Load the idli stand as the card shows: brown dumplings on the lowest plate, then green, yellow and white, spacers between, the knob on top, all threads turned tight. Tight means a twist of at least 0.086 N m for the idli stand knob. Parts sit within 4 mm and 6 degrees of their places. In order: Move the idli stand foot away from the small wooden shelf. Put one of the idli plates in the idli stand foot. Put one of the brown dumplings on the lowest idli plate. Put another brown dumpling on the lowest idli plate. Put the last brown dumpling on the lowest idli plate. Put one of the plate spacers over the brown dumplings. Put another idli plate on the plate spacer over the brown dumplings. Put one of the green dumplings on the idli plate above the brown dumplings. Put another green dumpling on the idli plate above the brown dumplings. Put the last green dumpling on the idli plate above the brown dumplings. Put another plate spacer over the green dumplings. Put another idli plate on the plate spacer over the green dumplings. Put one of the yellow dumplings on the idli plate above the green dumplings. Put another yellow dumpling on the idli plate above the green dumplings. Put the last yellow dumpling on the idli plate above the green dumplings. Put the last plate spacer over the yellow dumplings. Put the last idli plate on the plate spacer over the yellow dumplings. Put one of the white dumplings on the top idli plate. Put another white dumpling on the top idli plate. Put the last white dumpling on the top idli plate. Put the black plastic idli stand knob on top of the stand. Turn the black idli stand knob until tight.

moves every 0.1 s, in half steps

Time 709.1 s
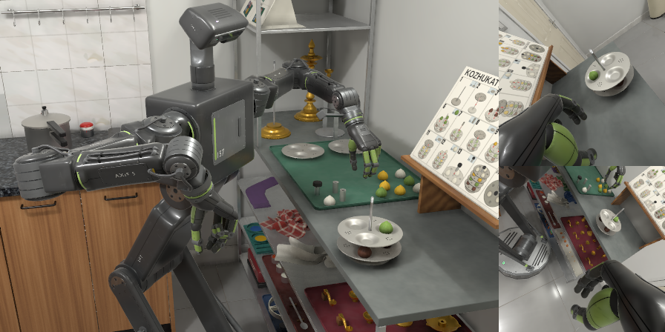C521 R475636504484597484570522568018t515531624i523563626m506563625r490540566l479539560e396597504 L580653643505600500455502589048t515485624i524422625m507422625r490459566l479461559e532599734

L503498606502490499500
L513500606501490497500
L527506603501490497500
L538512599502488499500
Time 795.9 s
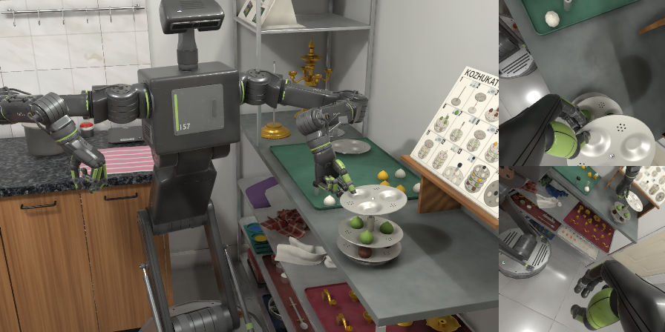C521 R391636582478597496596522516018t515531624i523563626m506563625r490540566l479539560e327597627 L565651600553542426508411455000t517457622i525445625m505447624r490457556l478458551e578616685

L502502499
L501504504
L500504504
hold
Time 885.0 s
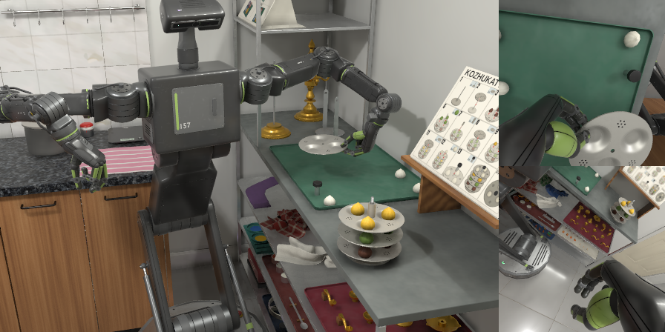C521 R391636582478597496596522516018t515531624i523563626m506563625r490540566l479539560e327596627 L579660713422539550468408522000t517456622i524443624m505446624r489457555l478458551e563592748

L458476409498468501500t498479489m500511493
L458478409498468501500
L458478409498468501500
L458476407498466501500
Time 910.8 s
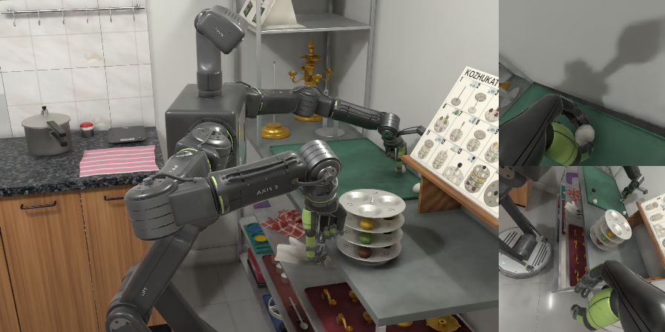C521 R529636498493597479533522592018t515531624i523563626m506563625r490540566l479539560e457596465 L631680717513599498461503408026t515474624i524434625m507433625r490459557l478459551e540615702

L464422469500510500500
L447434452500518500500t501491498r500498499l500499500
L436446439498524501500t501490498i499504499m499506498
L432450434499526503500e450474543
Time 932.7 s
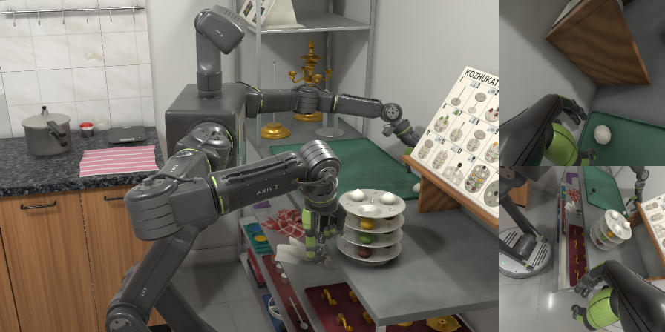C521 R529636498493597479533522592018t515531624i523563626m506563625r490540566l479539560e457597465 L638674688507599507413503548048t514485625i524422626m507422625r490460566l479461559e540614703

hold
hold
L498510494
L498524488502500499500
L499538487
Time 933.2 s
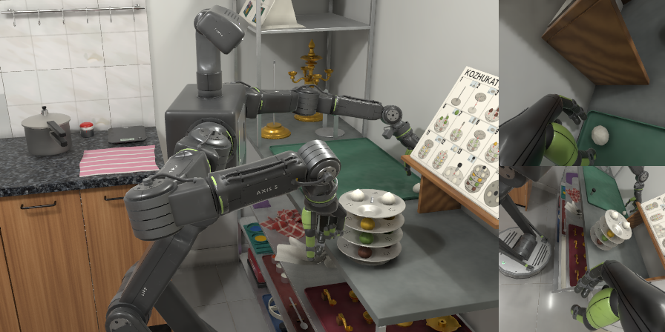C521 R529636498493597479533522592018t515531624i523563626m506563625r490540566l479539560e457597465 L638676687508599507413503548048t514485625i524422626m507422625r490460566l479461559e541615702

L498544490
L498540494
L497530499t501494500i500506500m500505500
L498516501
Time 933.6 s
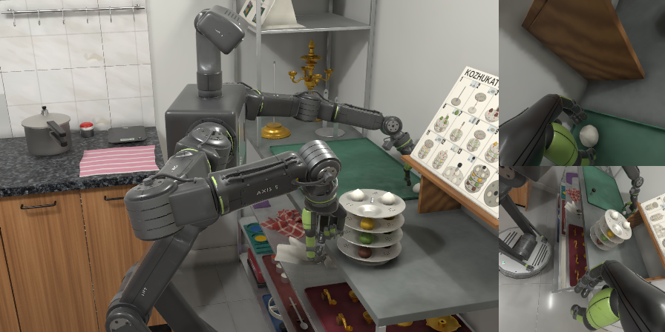C521 R529636498493597479533522592018t515531624i523563626m506563625r490540566l479539560e457597465 L639684685508599508413503548048t514485625i524422626m507422625r490460566l479461559e542620699

L498506501t500494500i500506500m500505500
L498502501t500495500i500506500m500505500
L498502501t500496500i500506500m500505500
L498502501t500496500i500506500m500505500
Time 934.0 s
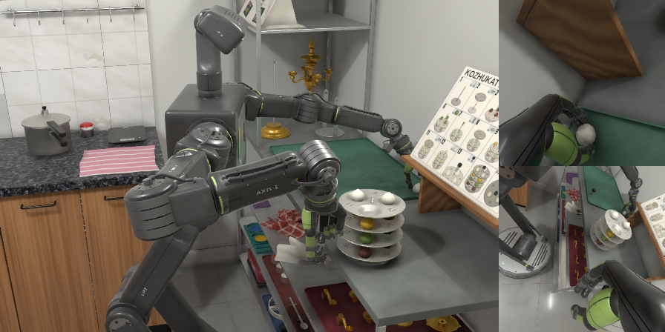C521 R529636498493597479533522592018t515531624i523563626m506563625r490540566l479539560e457597465 L639687685508599508413503548031t515477625i524432626m507430625r490460566l479461559e542621699

Lt500495500i500506500m500506500
Lt500498499i500502499m500501499
Lt501493499i499503499m499502499r500500499l500500499
Lt501489497i499504498m499504498r500500497l501500497
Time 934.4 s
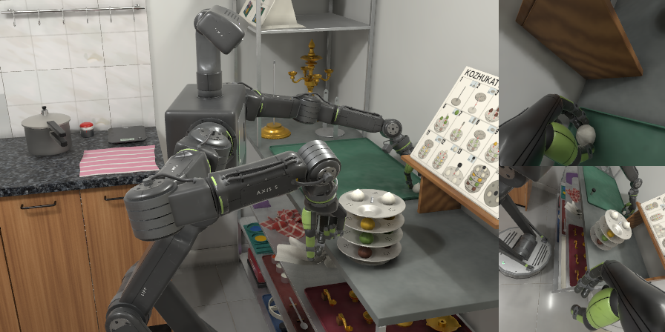C521 R529636498493597479533522592018t515531624i523563626m506563625r490540566l479539560e457597465 L639687685508599508413503548028t515476625i524434625m506432625r490460566l478461559e542621699

L498500501t501487497i499505498
L498496501i499507498m500506498r500500497
L498480501r500500497l500500498e498484505
L496456500l500500498e496470517
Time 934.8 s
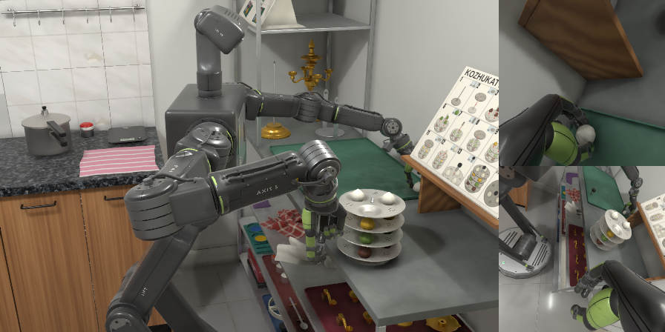C521 R529636498493597479533522592018t515531624i523563626m506563625r490540566l479539560e457596465 L639685685508599508413503548025t515474624i524435625m506433625r490460562l479461556e542620699

L485428499i499506499r500500497l500500498
L469412497500496500500r500500497l501499498
L447408495500492500500
L427416490498490501500t500490498r500499497l500499498
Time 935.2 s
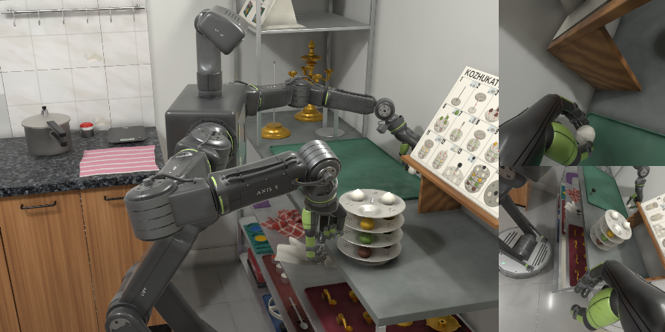C521 R529636498493597479533522592018t515531624i523563626m506563625r490540566l479539560e457597465 L631667684508599508411503545024t515473624i523435625m506434625r491460559l479460553e535610709

L420420488498490501500
L418420489498490501500
L418422489499490503500r499499499l500499499
L420422486499488503500e443470531
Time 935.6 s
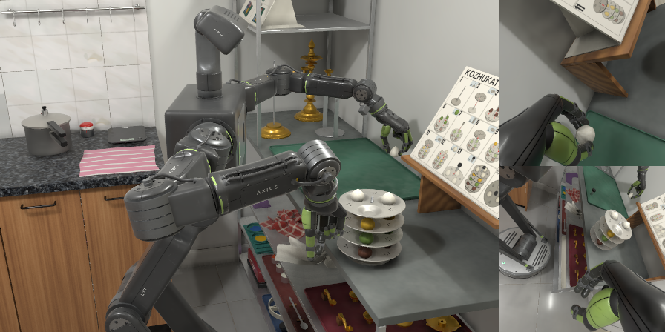C521 R529636498493597479533522592018t515531624i523563626m506563625r490540566l479539560e457597465 L613650682507599508408504538023t515473624i523436625m506434625r490459557l479459552e521603721

L420424477499488503500
L421428466499490503500r500499499
L425438450499490503500
L432446434499490503500
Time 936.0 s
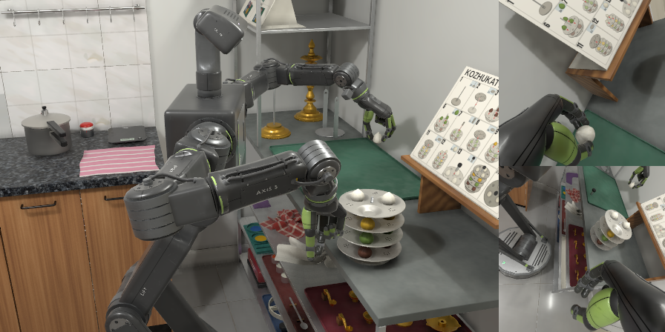C521 R529636498493597479533522592018t515531624i523563626m506563625r490540566l479539560e458597465 L597636674507599508405504530023t515473624i523436625m506434625r490458556l478458551e512598725

L439458419499490503500
L447468407499492503500
L455476400
L460484397499504503500e556478468
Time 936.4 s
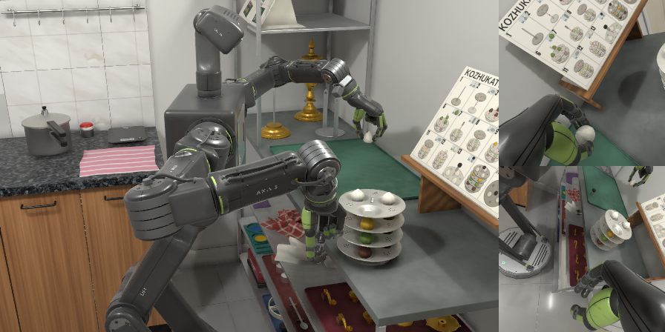C521 R529636498493597479533522592018t515531624i523563626m506563625r490540566l479539560e458597465 L586630653506600508403504526023t515473624i523436625m506434625r490458556l478458551e517596722

L464490396499512503500e558474462
L468496395498516501500
L471500393496518501500
L475504392496518501500
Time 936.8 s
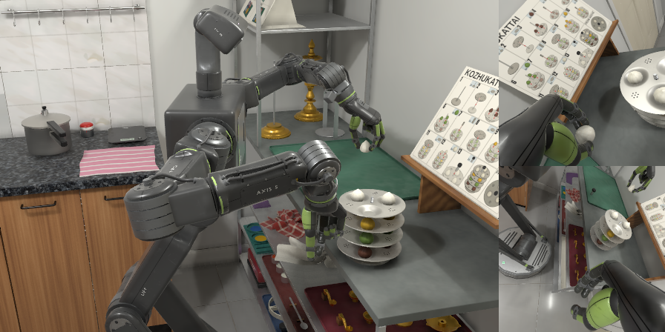C521 R529636498493597479533522592018t515531624i523563626m506563625r490540566l479539560e458596465 L580630631505600505407503537023t515473624i523436625m506434625r490458556l478458551e531591713

L478504393498518501500e566484434
L480506392498518501500e564486428
L482508393496516501500e560492423
L482512393496514501500e557494416
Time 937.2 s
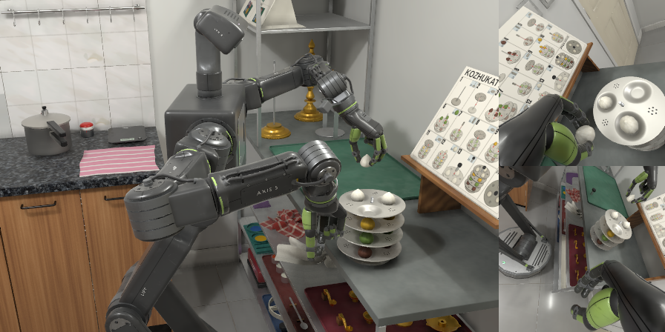C521 R529637498493597479533522592018t515531624i523563626m506563625r490540566l479539560e458597465 L576632607505600503412503548023t515473624i523436625m506434625r490458556l478458551e545589697

L485514394498514501500
L487514395497514499500
L487514400497512499500
L488512408498512501500t499490498i500506499m500505499l500500499
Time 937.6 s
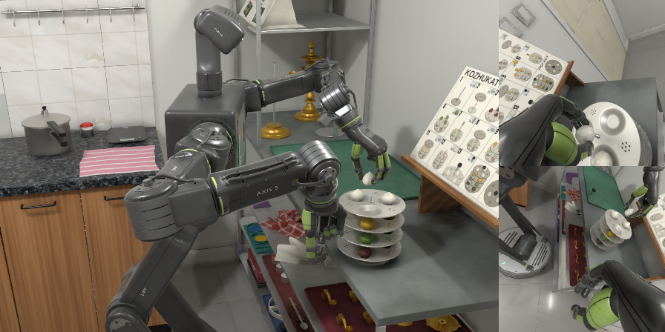C521 R529637498493597479533522592018t515531624i523563626m506563625r490540566l479539560e457596465 L573635587505600502417503555023t515473624i523436625m506434625r490458556l478458551e555589677

L492510428498510501500
L495506453e511500455
L496502478497502499500
hold
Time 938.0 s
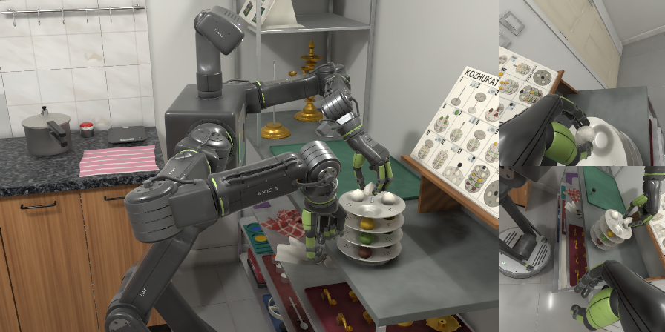C521 R529637498493597479533522592018t515531624i523563626m506563625r490540566l479539560e458597465 L572637575504600502419503559023t514473624i524437625m506434625r490458556l478458551e558590667

hold
Lt502490497r500499500
hold
hold
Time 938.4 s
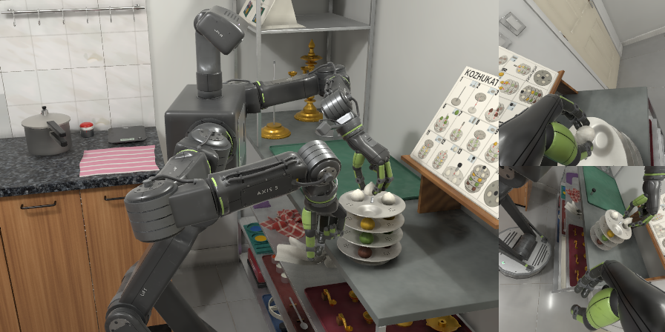C521 R529636498493597479533522592018t515531624i523563626m506563625r490540566l479539560e458597465 L572637575505600501419503559022t514472624i524437625m506434625r490457556l478458551e558590667

L498498505
hold
L498498505
hold
hold
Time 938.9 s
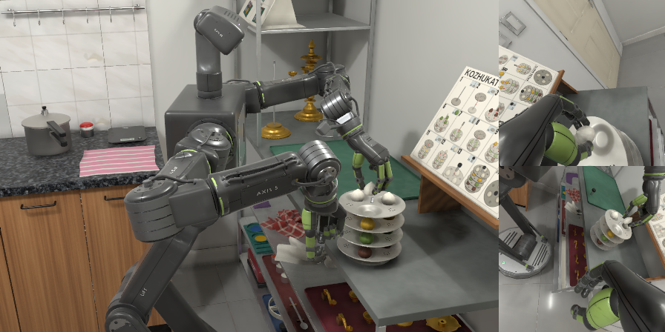C521 R529636498493597479533522592018t515531624i523563626m506563625r490540566l479539560e458597465 L572637575505600501419503559022t514472624i524437625m506434625r490457556l478458550e558590667

L498512501
L499528498
L499542498
L498546501
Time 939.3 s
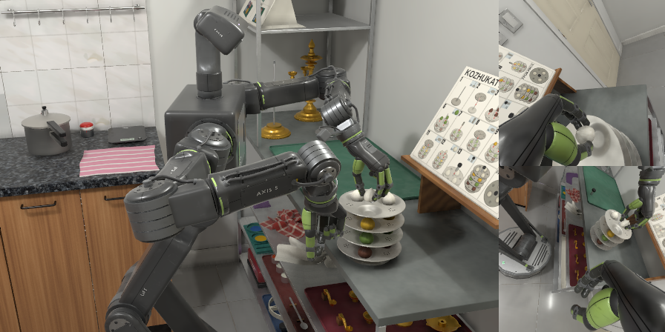C521 R529637498493597479533522592018t515531624i523563626m506563625r490540566l479539560e458597465 L572643575504600501419503559022t514472624i524437625m506434625r490457556l478458550e558593667

L499540503
L499530503
L497516503
Lt501493499i499504499m500504499
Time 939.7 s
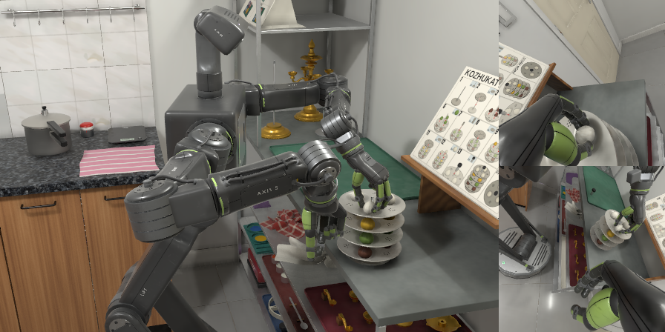C521 R529637498493597479533522592018t515531624i523563626m506563625r490540566l479539560e458597465 L572650575504600501419503559022t514472624i524437625m506434625r490457556l478458550e559598667

Lt500498500i500501500m500501500
L499498503t500501500i500499500m500499500
Lt500502500i500497500m500497500
hold
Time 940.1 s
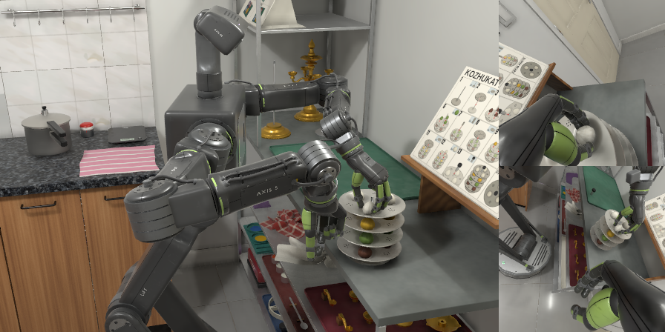C521 R529636498493597479533522592018t515531624i523563626m506563625r490540566l479539560e458597465 L572650575505600501419503559025t514474624i524435626m507433625r490457556l478458550e559598667

hold
Lt500502500i500498500m500498500
L498494501t500503500
L498492501t500506500i500494500m500495500r500501501l500500501
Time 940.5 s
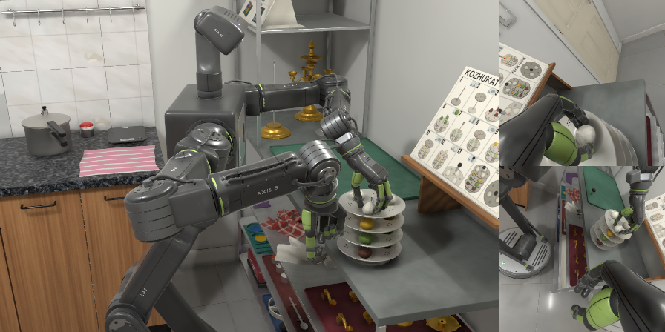C521 R529636498493597479533522592018t515531624i523563626m506563625r490540566l479539560e458597465 L572650575505600501419503559029t514476624i524433626m507430625r490457556l478458550e559598667

L499488503i500494500m500496500r500502503l500501503
L497488503t501502500r500503505l501503504
L497490503r500502506l500501504
Lr500500504l500501503
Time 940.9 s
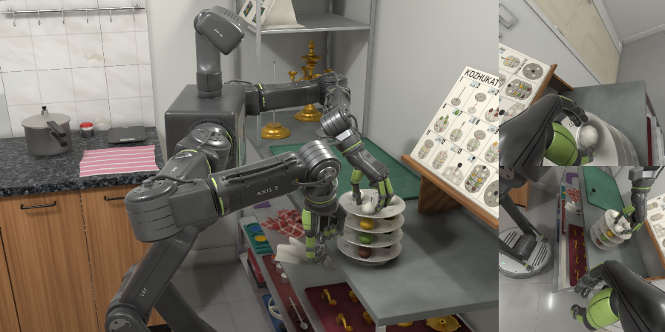C521 R529636498493597479533522592018t515531624i523563626m506563625r490540566l479539560e458597465 L572648575505600501419503559039t515480624i524426626m507426625r490460561l478461554e558597667

Lr500500504l500500502
Lr500500502l501500502
L499496503r500500502
L499480503r500500502l500500502e499484498
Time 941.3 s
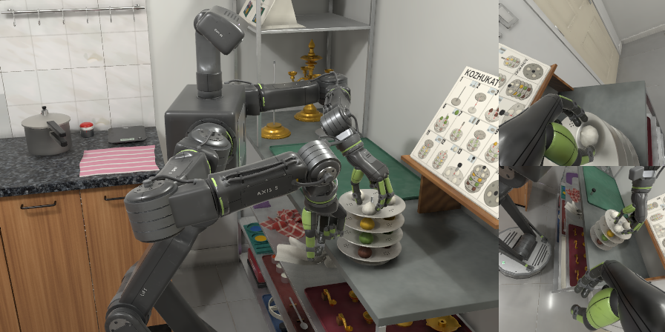C521 R529637498493597479533522592018t515531624i523563626m506563625r490540566l479539560e458597465 L572648575505600501419503559039t515480624i524426626m507426625r490460564l479461557e558597667

L498462507t500504500i500496500m500497500l500500502e497472503
L495452532498504501500
L492456563498506501500
L492474591498510501500
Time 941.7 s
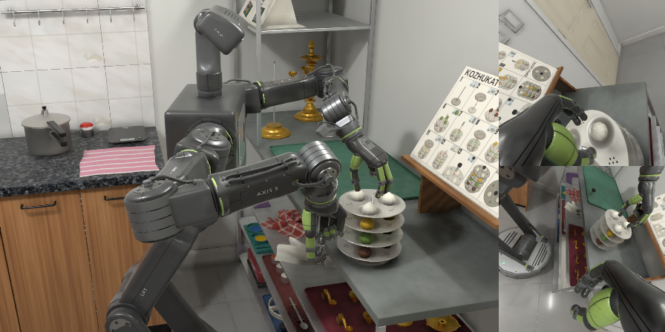C521 R529637498493598479533522592018t515531624i523563626m506563625r490540566l479539560e458597465 L572640579504600500420503561045t515483624i524423626m507423625r490460566l478461559e556592674

L492496606501512502500l500500501
L491506611501512502500e446510611
L491508609498512501500e434512607
L489512609498512501500e422518608
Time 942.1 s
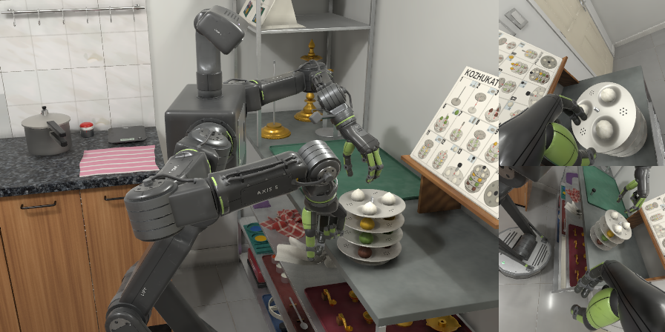C521 R529636498493597479533522592018t515531624i523563626m506563625r490540566l479539560e457597465 L571639601504600500426503567046t515484624i524422626m507423625r490460566l478461560e545594698

L486516608501512502500e414520600
L482520608501512502500e406522590
L479522607498510501500e397522578
L479528607498506501500e388514571
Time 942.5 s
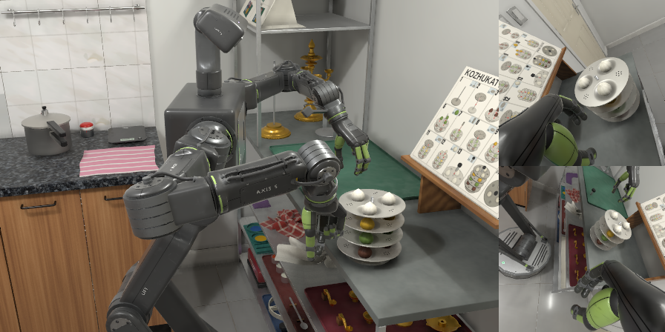C521 R529636498493598479533522592018t515531624i523563626m506563625r490540566l479539560e457596465 L568644627504600498432504574046t515484624i524422626m507423625r490460566l478461560e524599718

L476532604e391516557
L474530600500494500500
L472534601501484502500
L472536601501478502500
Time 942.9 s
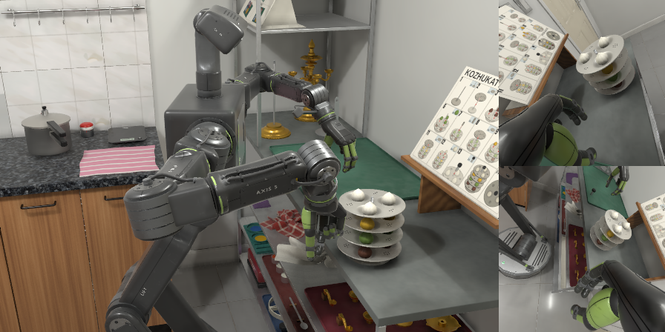C521 R529636498493597479533522592018t515531624i523563626m506563625r490540566l479539560e458597465 L563650646504600498431504572046t515484624i524422626m507423625r490460566l478461560e500602729

L472538601501478502500
L472540599500480500500
L471540597500480500500
L471538593500480500500e413498497
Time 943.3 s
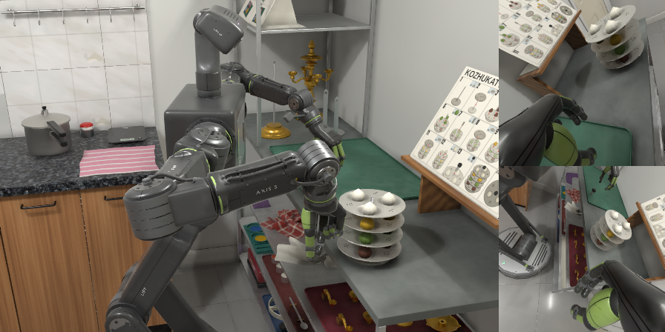C521 R529636498493597479533522592018t515531624i523563626m506563625r490540566l479539560e458597465 L558659668503600498420504560046t515484624i524422626m507423625r490460566l478461560e477601731

L475536585500482500500e426502492
L482528565500488500500e448500492
L487520544501492502500e470494494
L493510522
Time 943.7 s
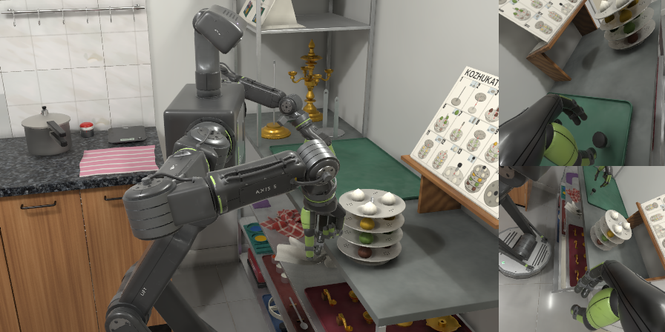C521 R528636499493597479533522592018t515531624i523563626m506563625r490540566l479539560e457596465 L553666684503600499414504551046t515484624i524422626m507423625r490460566l478461560e465601730

hold
L502498499500500500500
L502498499
L500500500
L500512496
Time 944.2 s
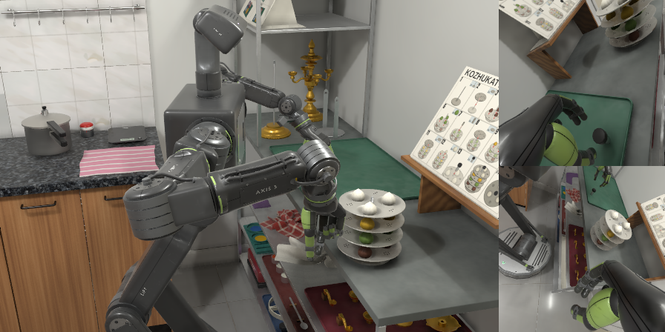C521 R529636498493597479533522592018t515531624i523563626m506563625r490540566l479539560e458596465 L552667685503600499413503550046t515484624i524422626m507423625r490460566l478461560e464600730

L501526491
L503540490
L503548492
L502544493
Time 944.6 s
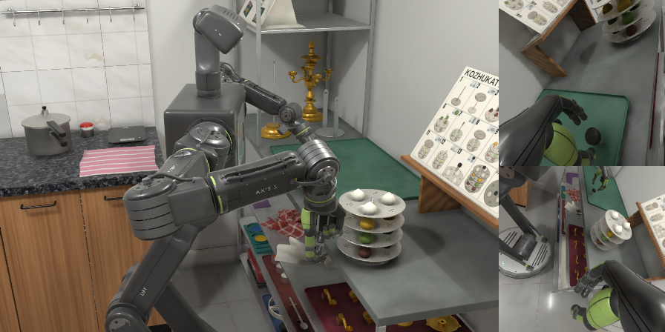C521 R529636498493597479533522592018t515531624i523563626m506563625r490540566l479539560e457596465 L552673684503600499413503550046t515484624i524422626m507423625r490460566l478461560e469600730

L499532498t500495501i500506500m500505500
L498518501
L500506500t500495500i500506500m500505500
L500502500t500495500i500506500m500505500
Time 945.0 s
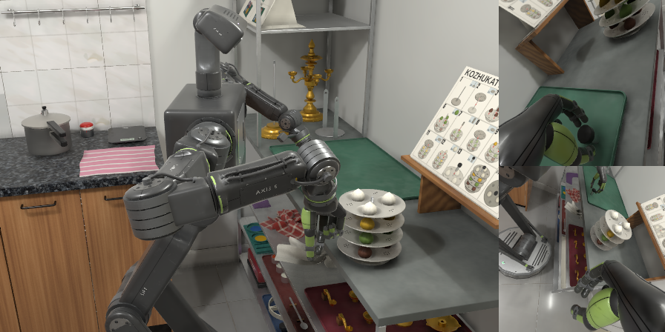C521 R529636498493597479533522592018t515531624i523563626m506563625r490540566l479539560e457596465 L553680683503600498413503550037t515479625i524428626m507428625r490460566l478461560e471600731

L500502500t500495500i500506500m500505500
L500504500t500495500i500506500m500505500
Lt500495500i500506500m500505500
Lt500499500i500502500m500501500
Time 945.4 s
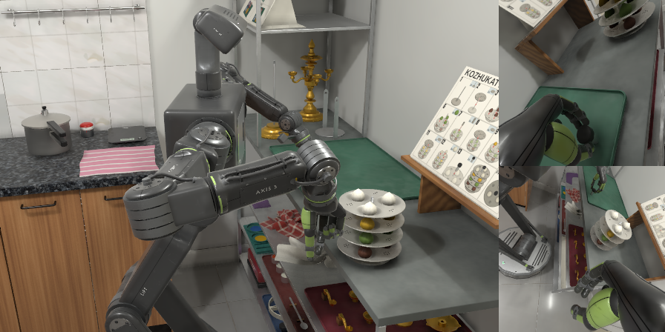C521 R529636498493597479533522592018t515531624i523563626m506563625r490540566l479539560e457596465 L553680683503600498413503550027t515475625i524434626m507433626r490460566l478461560e471601731

Lt500493498i499504499m500503499r500500499l501500499
Lt501486497i499506498m499505498r500500497l501500497
Lt501482495i498508497m499507497
Lt501484495r500500497
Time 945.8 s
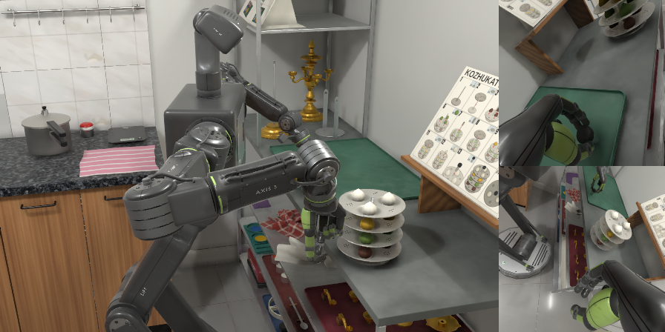C521 R529636498493597479533522592018t515531624i523563626m506563625r490540566l479539560e458596465 L553680683503600498413503550024t515473625i524435626m506433625r490460564l479461557e471601731

L500500500t501483495i499510497m500509497r500500497l500500498
L500490500l500500498
L500472500r500500497l501500498
L503446492r500500497l501499498
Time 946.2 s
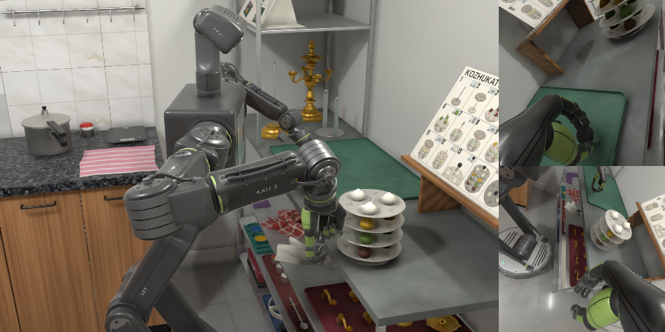C521 R529636498493597479533522592018t515531624i523563626m506563625r490540566l479539560e458596465 L553678683503600498413503550024t515473624i525435625m506434625r490460561l479460555e470600731

L510422481500498500500e487508499
L519416460500492500500i498509498r500499497l500500498
L528422440501488502500l500500498
L536430426501486502500
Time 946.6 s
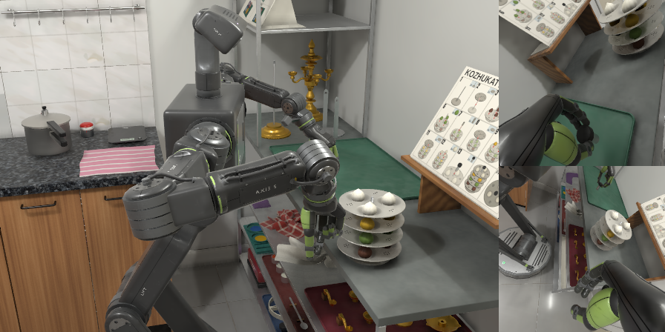C521 R528636498493597479533522592018t515531624i523563626m506563625r490540566l479539560e458596465 L556662675503600499411503545024t515473624i524435626m506434625r491459558l479460553e472602731

L540432420501484502500
L540434420498484501500r499499499l500499499
L538434421498484501500
L537432419500484500500
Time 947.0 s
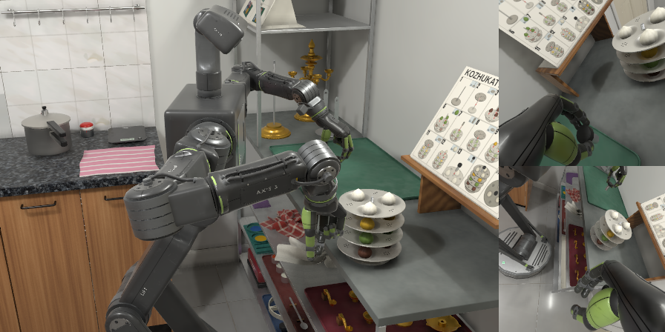C521 R529636498493597479533522592018t515531624i523563626m506563625r490540566l479539560e458596465 L564647658502600498406502535024t515473624i524435626m506434625r490458556l479459551e495601730

L537434419501484502500
L535436418501484502500r500498499l500499500e624466450
L534440416500484500500e618460435
L532448410500484500500e610454425
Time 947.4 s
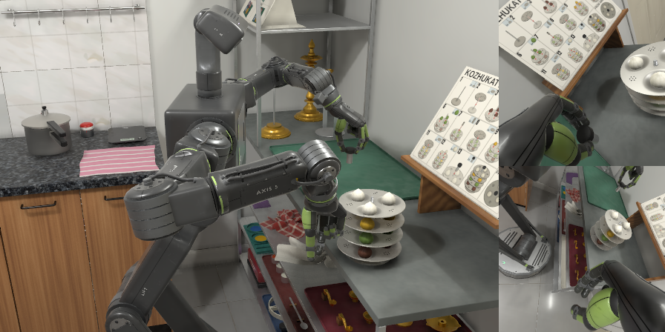C521 R529636498493597479533522592018t515531624i523563626m506563625r490540566l479539560e458596465 L571635643501600499403501525024t515473624i524435626m506434625r490457556l478458551e522595720

L528456406500482500500e607456409
L522462401502478499500
L516472397500474500500
L511486395500470500500
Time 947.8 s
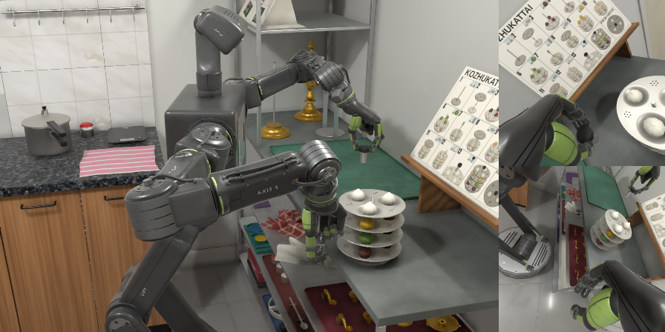C521 R529636498493597479533522592018t515531624i523563626m506563625r490540566l479539560e458597465 L577626619501600499400501507024t515473624i524435626m506434625r490457556l478458551e543586698

L506500395500466500500
L500512399500466500500e553480366
L493522404500466500500e536474370
L491524422500472500500e519472388
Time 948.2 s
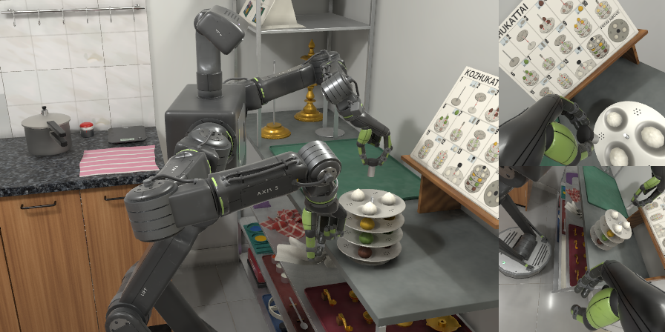C521 R529637498493597479533522592018t515531624i523563626m506563625r490540566l479539560e457597465 L578629596500600500402500482024t515473624i524435626m506434625r490457556l478458551e555581670

L492520445500480500500e510486421
L493512471500488500500
hold
hold
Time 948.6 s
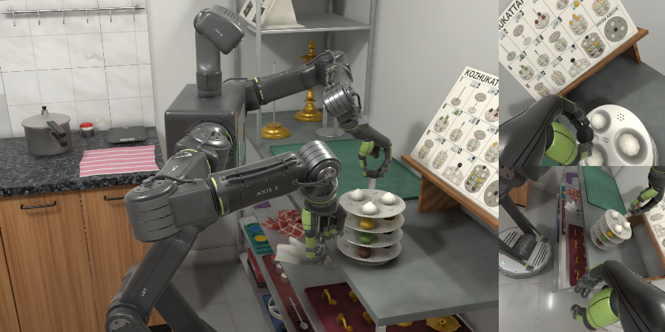C521 R529637498493597479533522592018t515531624i523563626m506563625r490540566l479539560e458596465 L577632588500600501404500472024t515473624i524435626m506434625r490457556l478458551e556579659

L499498503497500499500
L498498501
hold
L497500499
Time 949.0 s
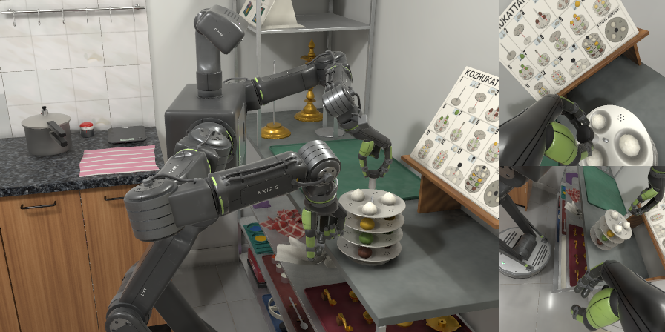C521 R529636498493597479533522592018t515531624i523563626m506563625r490540566l479539560e457596465 L577632588500600500404500472024t515473624i524435626m506434625r490457556l478458551e557579659

L497506493501500497500
L498512488
L497512486502500495500
L496510491
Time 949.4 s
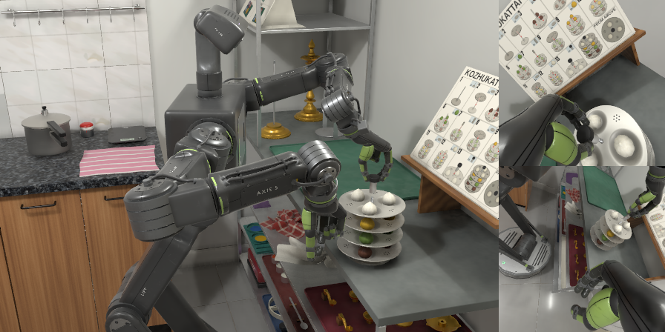C521 R529637498493597479533522592018t515531624i523563626m506563625r490540566l479539560e457596465 L577634586502600500404502472024t515473624i524435626m506434625r490457556l478458551e557580655

L497508497
L500508504
L501510508
L501510508
